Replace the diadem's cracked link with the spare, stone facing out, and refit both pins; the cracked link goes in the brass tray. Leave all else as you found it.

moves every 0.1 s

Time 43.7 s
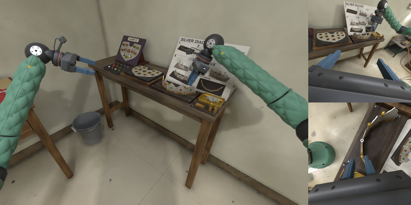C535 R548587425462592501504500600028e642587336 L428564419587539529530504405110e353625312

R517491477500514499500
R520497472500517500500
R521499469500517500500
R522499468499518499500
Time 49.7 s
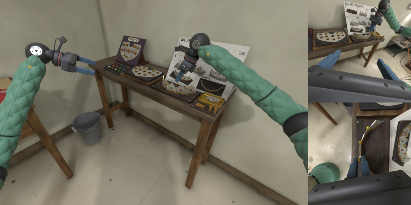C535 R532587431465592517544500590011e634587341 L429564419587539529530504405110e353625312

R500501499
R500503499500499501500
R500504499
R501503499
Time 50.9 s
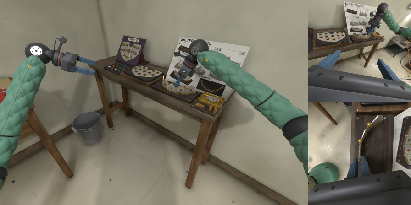C535 R532593432464592517543500590011e635591340 L429564419587539529530504405110e353625312

R501504498
R501504499
R501504499
R501504499
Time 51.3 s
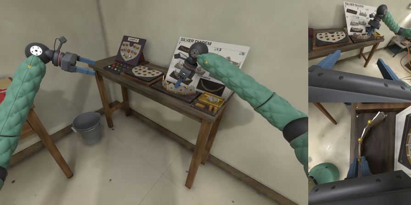C535 R532596431464592517543500590011e635592339 L429564419587539529530504405110e353625312

R501504499
R501503499
hold
hold
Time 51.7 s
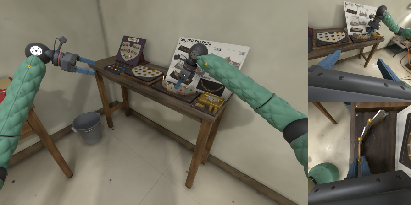C535 R532597431464592517543500590011e635593339 L429564419587539529530504405110e353625313

R500500500500500500527
hold
R501500499
hold
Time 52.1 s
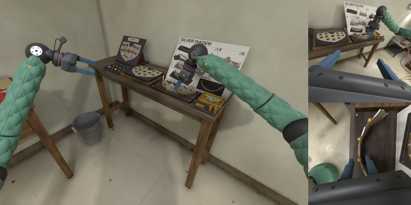C535 R532598432464592517543500590038e635593339 L429564419587539529530504405110e353625312

hold
hold
R500495499
R501488499
R501480498
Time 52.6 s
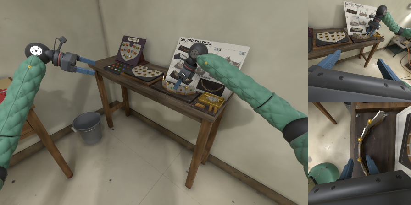C535 R532596431464592517543500590038e635592339 L429564419587539529530504405110e353625312

R501472496
R501469490
R503469480
R505473471
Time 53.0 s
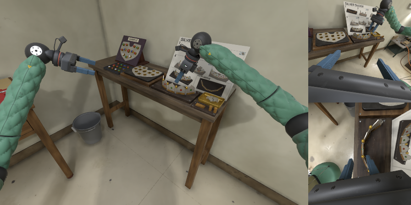C535 R533584427464592517543500590038e637586340 L429564419587539529530504405110e353625312

R506475465
R506478463
R505479463e511501492
R505482467
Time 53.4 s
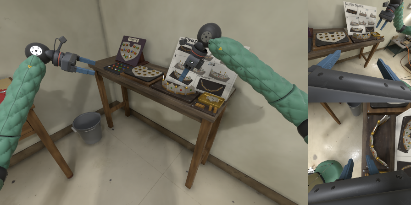C535 R535574412464592518543500590038e643584336 L428564419587539529530504405110e353625313

R504486474
R503490483
hold
R501498498
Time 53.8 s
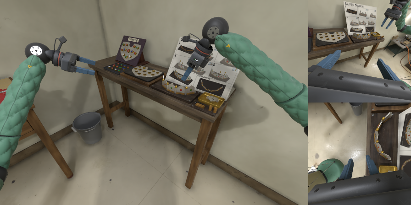C535 R536570404464592517543500590038e646583335 L428564420587539529530504405110e353625313

hold
hold
hold
hold
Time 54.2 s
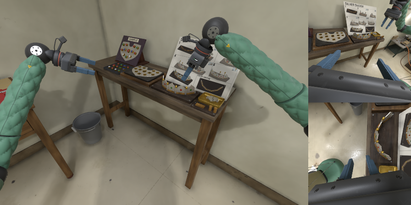C535 R536570404464592517543500590038e646583334 L428564419587539529530504405110e353625313

hold
hold
hold
hold
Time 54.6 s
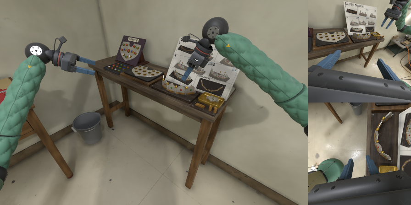C535 R536570404464592517543500590038e646583334 L428564419587539529530504405110e353625313

done
